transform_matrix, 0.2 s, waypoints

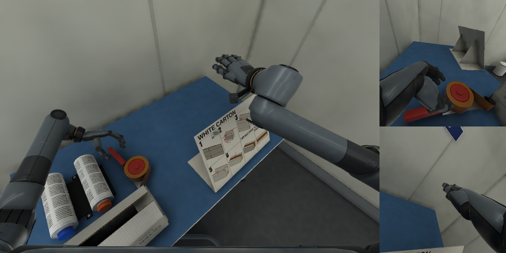R 577 -130 1167, 40 10 -91, 88 23 41, 28, tips 58 103 74, 33 142 96, 6 153 102, -22 144 97. L 478 322 905, -46 -54 -71, -77 64 1, 54, tips 17 -11 124, 27 -82 125, 6 -82 125, -16 -82 121. Base. Head 0 52. Camera 126 0 1518, 62 0 -78, 0 -100 0
right matrix: -0.253 0.880 0.402 0.577 0.967 0.233 0.100 -0.130 -0.006 0.414 -0.910 1.167; gripper: 0.028; thumb: 0.058 0.103 0.074; index: 0.033 0.142 0.096; middle: 0.006 0.153 0.102; ring: -0.022 0.144 0.097
left matrix: -0.453 -0.766 -0.457 0.478 -0.547 0.643 -0.536 0.322 0.704 0.007 -0.710 0.905; gripper: 0.054; thumb: 0.017 -0.011 0.124; index: 0.027 -0.082 0.125; middle: 0.006 -0.082 0.125; ring: -0.016 -0.082 0.121
base: 0.000 0.000 0.000
head: 0.001 0.902

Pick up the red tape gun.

right matrix: -0.254 0.880 0.402 0.577 0.967 0.233 0.100 -0.130 -0.006 0.414 -0.910 1.167; index: 0.034 0.142 0.096
left matrix: -0.459 -0.761 -0.459 0.478 -0.550 0.649 -0.526 0.321 0.698 0.011 -0.716 0.886; thumb: 0.017 -0.010 0.124
head: 0.001 0.904
